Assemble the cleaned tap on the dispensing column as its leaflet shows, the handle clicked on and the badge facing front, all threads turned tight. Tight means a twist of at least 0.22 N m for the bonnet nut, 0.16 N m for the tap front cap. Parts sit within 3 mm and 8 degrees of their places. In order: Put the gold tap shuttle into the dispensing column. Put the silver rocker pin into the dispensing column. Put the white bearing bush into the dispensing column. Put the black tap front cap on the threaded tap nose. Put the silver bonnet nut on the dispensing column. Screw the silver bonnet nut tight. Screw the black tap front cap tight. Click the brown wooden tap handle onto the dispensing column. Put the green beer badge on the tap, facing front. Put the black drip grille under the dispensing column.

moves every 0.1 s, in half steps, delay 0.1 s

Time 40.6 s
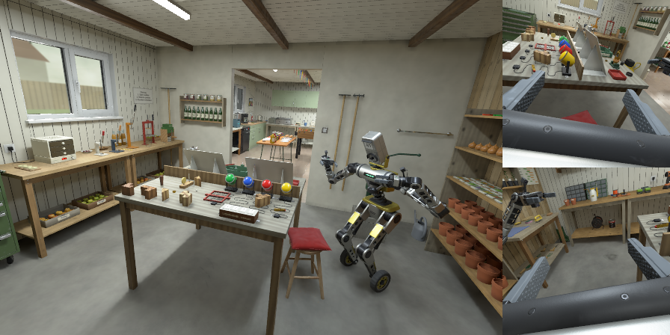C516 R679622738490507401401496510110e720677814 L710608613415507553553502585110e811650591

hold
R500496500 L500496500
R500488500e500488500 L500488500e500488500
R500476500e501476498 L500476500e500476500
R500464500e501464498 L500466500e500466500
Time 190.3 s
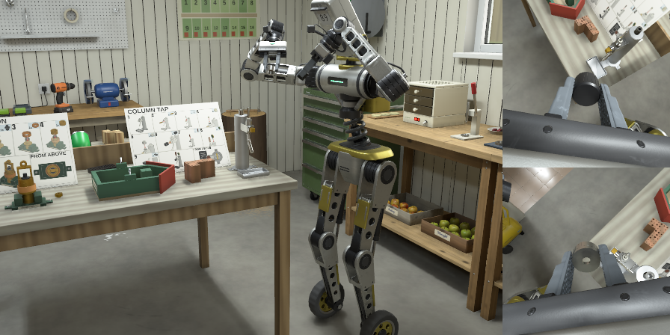C516 R518545751488574434402500518035e500550837 L544545709436575519528500596033e612550652

B507500479
L502500499 B504500487
R501500497
hold
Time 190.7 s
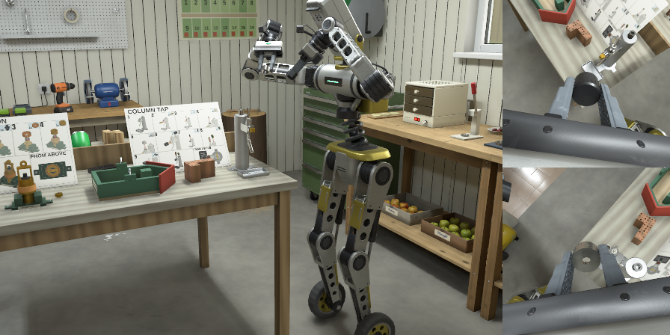C516 R514545756483574435403500525035e501550843 L537545712438575523535500594033e600550651

hold
hold
hold
R517508476504498511500
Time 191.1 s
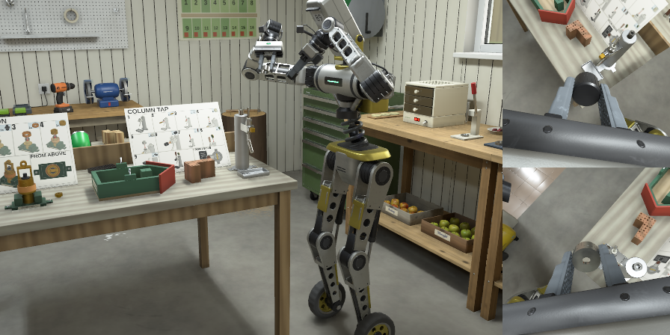C516 R514545756483574435403500525035e501549843 L537545712438575523535500594033e601550651

R532518451509498522500
R544526431512498530500
R548532424512496532500
R543540423513496534500
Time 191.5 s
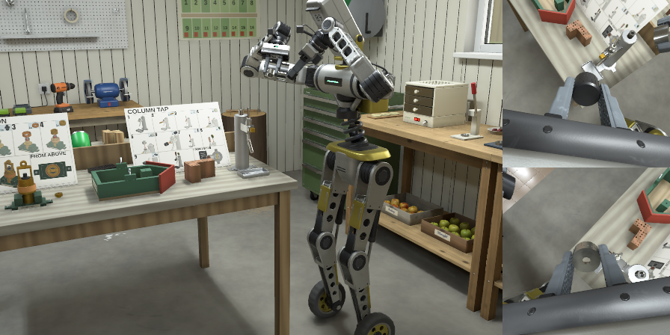C516 R520548747474575440404485523035e499544831 L537545712438575523535500594033e600550651

R535550424512494536500
R520562430510492537500
R502570439509490535500
R476572460508484531500
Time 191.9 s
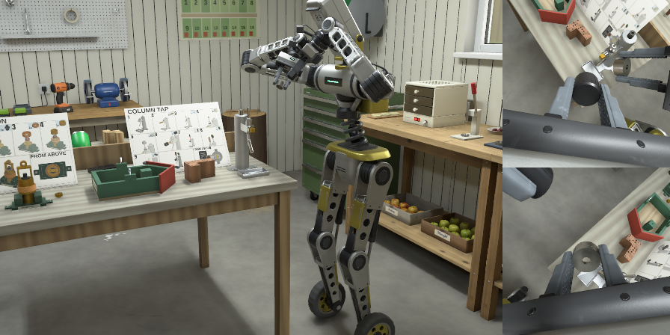C516 R528559730456571445411458517035e501539808 L537545712438575523535500594033e600550651

R452568482509478529500
R435550508513474523500
R428530530517472515500
R434512545520472507500
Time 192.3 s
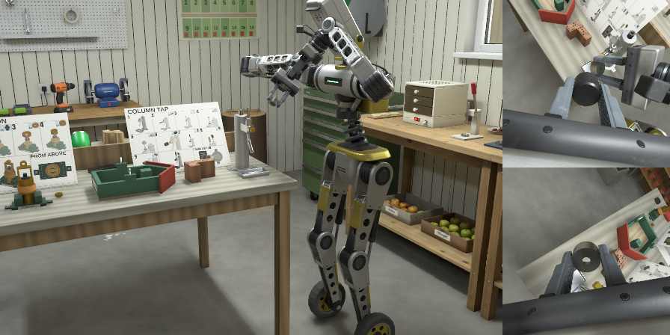C516 R519573725449565443421439500035e499545811 L537545712438575523535500594033e600550651

R443498552526474501500
R451488551529476497500e510482569
R461484548533478496500
R470484544534482493500
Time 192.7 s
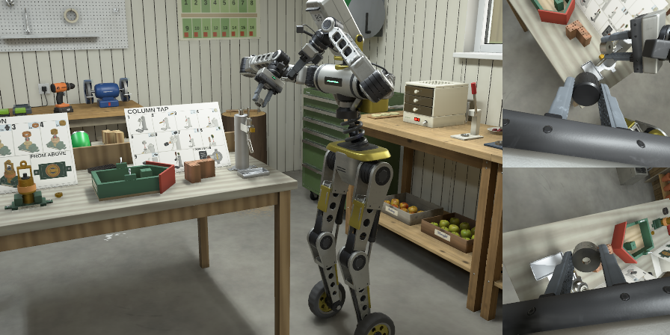C516 R506574736459574447425440473035e499545830 L537545712438575523535500594033e601550651

R477484541533484491500
R482486537532484490500
R486488536534486489500
R489488532534486489500
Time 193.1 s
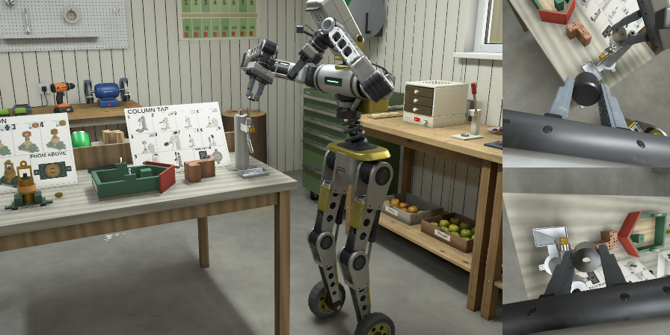C516 R500570745471588462427454450035e500541834 L537545712438575523535500594033e600550651

R491490531534488487500
R493492526528490489500
R495494519521492492500
hold
